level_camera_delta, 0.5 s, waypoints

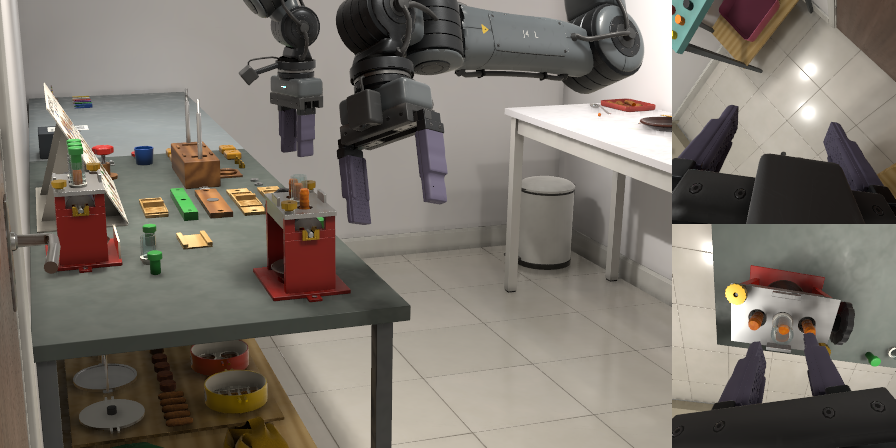R -70 343 1729, 0 100 -1, -58 1 81, 42. L 62 264 1030, 9 88 -46, -72 37 58, 94. Base. Camera 593, 0 27 96, 100 0 0

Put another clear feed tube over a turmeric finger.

R341577565500471500501 L500500500 B500500500
